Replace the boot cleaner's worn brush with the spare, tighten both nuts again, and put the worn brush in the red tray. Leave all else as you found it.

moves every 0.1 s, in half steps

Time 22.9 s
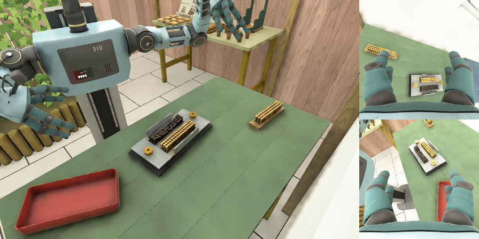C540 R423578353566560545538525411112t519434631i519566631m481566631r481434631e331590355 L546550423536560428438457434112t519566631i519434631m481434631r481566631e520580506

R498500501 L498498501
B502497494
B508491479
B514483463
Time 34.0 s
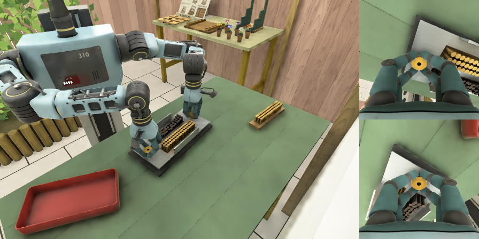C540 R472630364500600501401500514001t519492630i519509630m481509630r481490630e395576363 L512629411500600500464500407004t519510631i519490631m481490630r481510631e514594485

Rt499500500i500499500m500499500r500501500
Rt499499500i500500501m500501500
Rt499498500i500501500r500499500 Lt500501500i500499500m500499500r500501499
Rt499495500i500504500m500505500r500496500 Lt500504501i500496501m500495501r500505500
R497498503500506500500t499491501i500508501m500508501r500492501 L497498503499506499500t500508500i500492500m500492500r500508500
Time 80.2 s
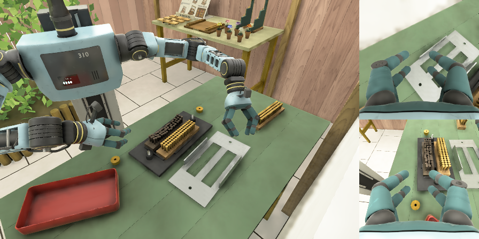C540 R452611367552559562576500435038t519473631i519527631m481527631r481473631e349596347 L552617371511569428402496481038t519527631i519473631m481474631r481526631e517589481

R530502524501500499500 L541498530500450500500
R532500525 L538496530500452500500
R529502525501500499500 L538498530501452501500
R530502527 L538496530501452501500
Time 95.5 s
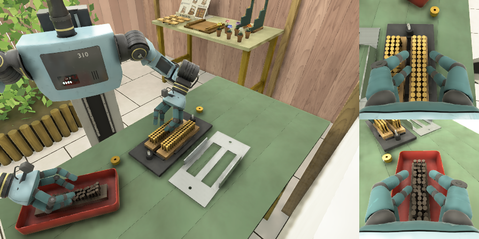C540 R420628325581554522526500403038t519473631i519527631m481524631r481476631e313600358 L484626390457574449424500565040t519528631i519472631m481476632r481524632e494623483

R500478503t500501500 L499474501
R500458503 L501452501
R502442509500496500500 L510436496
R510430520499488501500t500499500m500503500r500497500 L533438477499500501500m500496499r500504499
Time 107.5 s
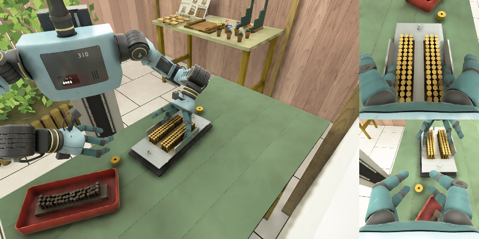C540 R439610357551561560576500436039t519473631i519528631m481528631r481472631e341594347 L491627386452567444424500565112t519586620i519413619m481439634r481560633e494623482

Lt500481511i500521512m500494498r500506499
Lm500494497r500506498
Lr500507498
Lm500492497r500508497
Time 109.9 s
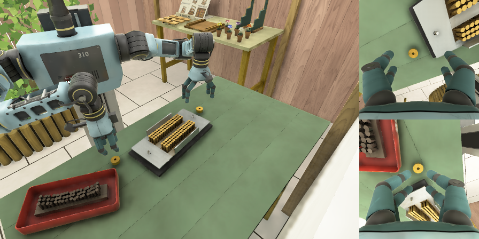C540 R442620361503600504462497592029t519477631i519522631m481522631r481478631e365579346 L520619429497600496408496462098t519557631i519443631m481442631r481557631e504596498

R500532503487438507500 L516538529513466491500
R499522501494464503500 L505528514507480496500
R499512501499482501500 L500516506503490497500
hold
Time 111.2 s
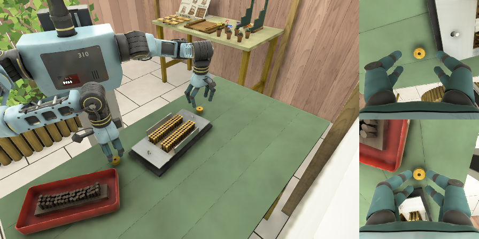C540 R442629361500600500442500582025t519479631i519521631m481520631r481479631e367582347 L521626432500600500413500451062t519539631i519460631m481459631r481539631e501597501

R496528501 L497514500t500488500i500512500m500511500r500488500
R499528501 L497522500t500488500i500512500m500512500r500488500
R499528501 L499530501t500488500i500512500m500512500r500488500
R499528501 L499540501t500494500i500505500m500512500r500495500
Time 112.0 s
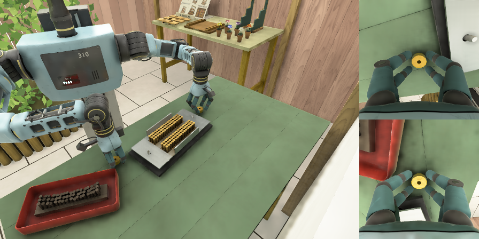C540 R442638361500600500442500582025t519479631i519521631m481521631r481479631e367586347 L521637432500600500413501451024t519520631i519479631m481478631r481521631e498597503

hold
L499502501
hold
Lt500501500
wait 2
Rt500504500i500496500m500496500r500505500 Lt500495500i500505500m500506500r500495500
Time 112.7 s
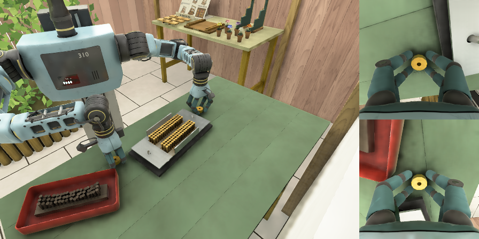C540 R442639361500600500442500582025t519479631i519521631m481521631r481479631e366587347 L521638432500600500413500451025t519520631i519480631m481479631r481521631e498597503

hold
Rt500504500i500495500m500496500 Lt500495500i500505500m500506500r500495500
Rt500504500i500496500m500496500r500505500 Lt500495500i500505500m500506500r500495500
Rt500504500i500496500m500496500r500504500 Lt500495500i500505500m500506500r500495500
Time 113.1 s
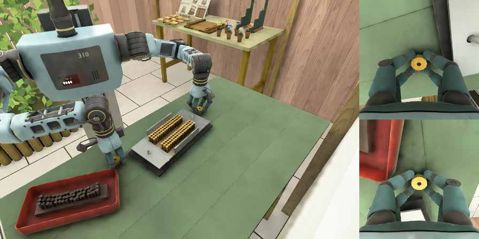C540 R442638361500600500442500582016t519484631i519516631m481516631r481484631e366587347 L521638432500600500413500451014t519515631i519485631m481486631r481515631e498597503

Rt500504500i500496500m500496500r500505500 Lt500495500i500505500r500495500
Rt500504500i500495500m500496500r500504500 Lt500497498i500505498m500506497r500496498
Rt500502500i500498500m500498500r500501500 Lt500491495i500513493m500514493r500488494
R499500501t500506498i500491497m500491497r500509497 Lt500487493i500520489m500521489r500481490
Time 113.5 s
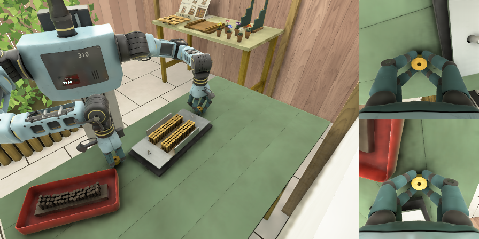C540 R442638361500600500442500582009t519488631i519513631m481513631r481488631e366587347 L521638432500600500413500451007t519512631i519489630m481490631r481510630e498597503

Rt500512495i500482492m500482492r500518492 Lt500486494i500519490
Rt500516492i500476487m500476487r500524487 Lt499487494i500519490m500519490r500483491
Rm500479489r500522488 Lr500482491
Rt499511495i500481490m500482491r500520490 Lm500518490
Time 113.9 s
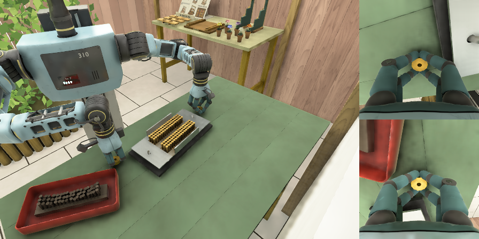C540 R442639361500600500442500582000t519493629i519508629m481507629r481493630e367587348 L521639432500600500413500451000t520507629i519493629m481494629r481508629e498597503

Rr500519490
R496496501 L497496500
R496486501500496500500i500482491m500484491r500518490 L497488500500496500500
R496472501500490500500t499509496i500483492m500484492r500517491 L497478500500492500500
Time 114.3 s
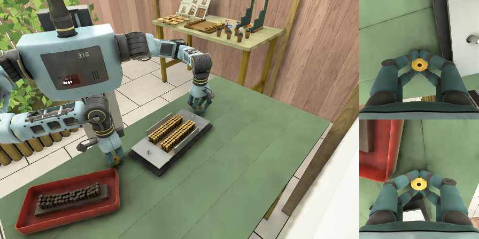C540 R442638361500600500442500582000t519493629i519508629m481507629r481493630e366586347 L521638432500600500413500451000t519507629i519493629m481494629r481508629e498597503

R499452501500480500500i500484492m500485492 L499462501500484500500
R501436501500468500500t499508496i500485492m500486493r500516492 L499448501500478500500
R514426506500458500500t499508497i500485493r500515493e520458501 L496438498500470500500
R529430511500450500500i500486493m500487494r500514493e534456507 L490434493500466500500
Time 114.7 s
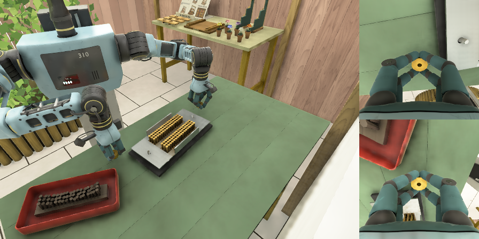C540 R443629361500600500430500571000t519493629i519508630m481507629r481493630e368582347 L521631431500600500419500441000t519507629i519493629m481494629r481508629e499598501

R554450518500446500500t499507497 L480444478500462500500
R578474523499446499500i500487494m500488494r500514493 L465458462500460500500
R594490528499446499500t499506497i500488495m500489495r500513494 L454476447500460500500
R598498530499446499500i500489495m500490495r500512494 L447490440500462500500
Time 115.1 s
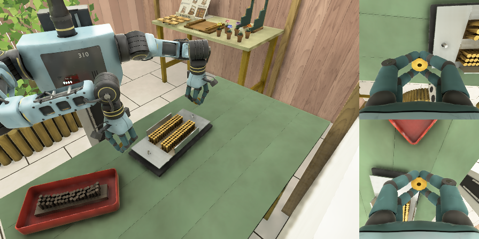C540 R454623364500600500411500546000t519492629i519508630m481507630r481492630e379577352 L517623426500600500435500424000t519507629i519493629m481494629r481508629e506596496

R595500529499448499500t499505498m500490496r500511495 L447498440500464500500e547460459
R587500526499454499500i500489495m500491496 L450500446499468501500
R567504523499466499500 L459502459499476501500
R547506516499476499500i500490496 L471506472499484501500
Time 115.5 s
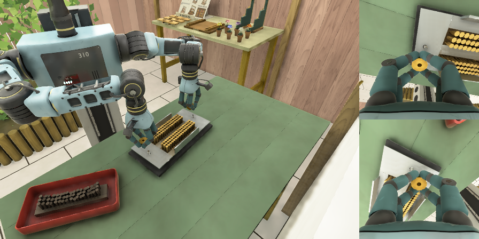C540 R469623369499600500402499521000t519492630i519508630m481508630r481492630e393575362 L509623417500600501450501413000t519507629i519493629m481494629r481508629e513589490

R525504510r500510496
Rm500491496 L490502493499496501500
R501500501t499505498i500491496m500492496
R499500501500500497500m500492497r500509496
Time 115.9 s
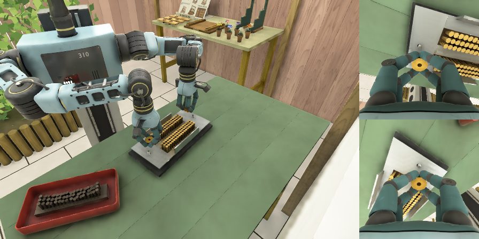C540 R473624370500600500401500515000t519492630i519509630m481508630r481492630e396575365 L507624415500600500453500412000t519507629i519493629m481494629r481508629e514588488

Rt499504499
Ri500492497m500493497
Rr500508497
R496498498i500493497m500494497r500507497 L499498501
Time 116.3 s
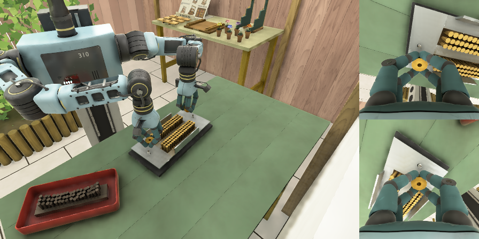C540 R473624370500600500401501515001t519492630i519509631m481508630r481492631e396575365 L507624414500600500453500412000t519507629i519493629m481494629r481508629e514588488

R496498496500498500500t500503499i500494498m500495498r500505498 L501498499500498500500
R495500491500496500500t500502499i500495498m500497499r500504498 L506500497
R495500488500496500500t499501500i500496499r500503499 L509500495500496500500
R495500488500496500500t499501500i500497499m500498500r500503499 L510500493
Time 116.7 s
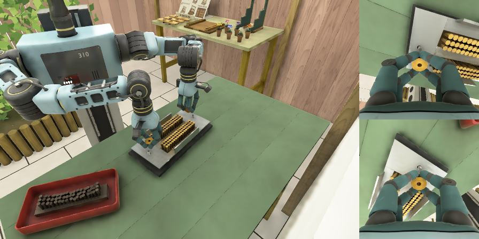C540 R473624368500600500401500514002t519492630i519509631m481508630r481491631e396575364 L508624414500600500454500411000t519507629i519493629m481494629r481508629e514588488

R493500487500494500500t499501500r500503499 L510500493
R493498487i500497499m500499500r500502499 L509500495499498499500
R493498487500494500500i500498499 L510500496500496497500
R493500487t499500499r500501499 L510500496
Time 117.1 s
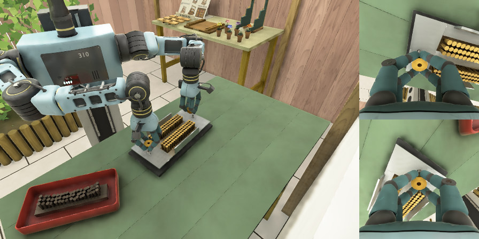C540 R472624366500600500401500511002t519491631i519510631m481509631r481491631e395575364 L510624413500600500456500410000t519507629i519493629m481494629r481508629e515587487

R495500488500496500500t499500500 L510500496500496500500
R495502488500496500500 L507502496
R495504491t500502500i500497499m500498499r500503499 L506504497500498500500
R496508496i500496499m500497499r500504499 L501508499
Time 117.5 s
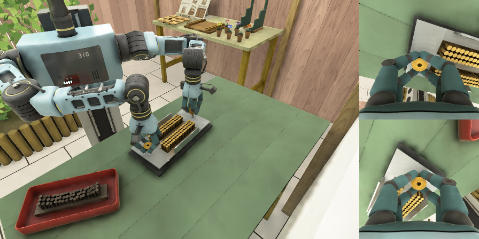C540 R472625364500600500400500509003t519491631i519510631m481509631r481490631e395575364 L512625412500600500457500410000t519507629i519493629m481494629r481508629e515586486

R496510498i500497499m500498499r500503499 L500510500
R497512500t499501499 L497512500
R497512503i500498499m500499499r500502499 L497512500
R497512503t499500500m500499500 L496512501
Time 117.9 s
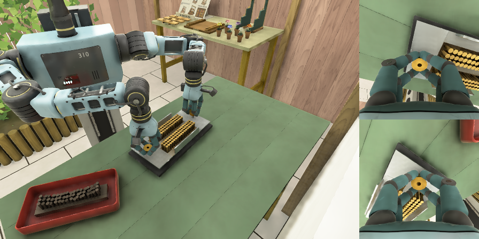C540 R472627363500600500400500508002t519491631i519510631m481509631r481491631e395576364 L513627412500600500457500410000t519507629i519493629m481494629r481508629e515586486

R499512501r500501500 L497510503
R497510500t499501500i500497499r500503499 L499508501
Rr500502499 L499504501
Ri500498499
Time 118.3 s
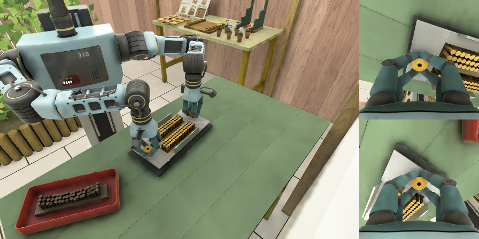C540 R472629363500600500400500508003t519491631i519510631m481509631r481491631e395577364 L513629412500600500457500409000t519507629i519493629m481494629r481508629e515587487

hold
Rr500501500
Rm500499500
R497500500500502500500 L499498501500504500500
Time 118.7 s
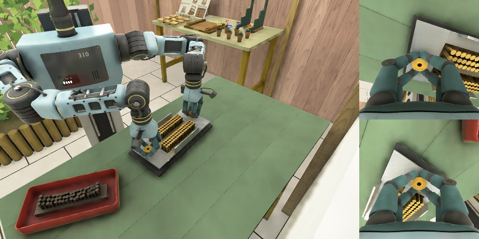C540 R472629363500600500400500508003t519491631i519510631m481509631r481491631e395577364 L513629412500600500457500410000t519507629i519493629m481494629r481508629e515587487

R497500500500522500500 L499498501500522500500
R499500501500548500500 L499498501499546499500
R499502501500584500500t499500500i500499500e503498503 L499498501499582499500
R499502501500612500500 L499498501500612500500e501494499
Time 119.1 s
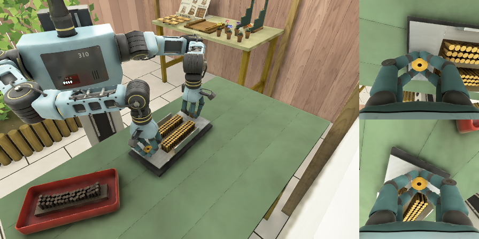C540 R472629363500600500405500531003t519491631i519510631m481509631r481491631e395577364 L513629412500600500438500422000t519507629i519493629m481494629r481508629e515587487

R499502501500632500500 L499498501500630500500
R499502501500640500500 L499498499500638500500
R499502501500644500500 L497498500500640500500
R499502501500646500500 L497498500500642500500e503490500
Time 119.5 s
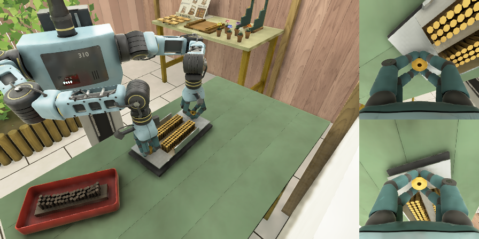C540 R472629363500600500454500589003t519491631i519510631m481509631r481491631e395578364 L513629412500600500401500486000t519507629i519493629m481494629r481508629e515586487

R499502501500646500500 L497498500500642500500
R499502501500644500500e503502503 L497498500500640500500
R499502501500644500500 L497498500500640500500e499510499
R499502501500644500500 L497498500500642500500
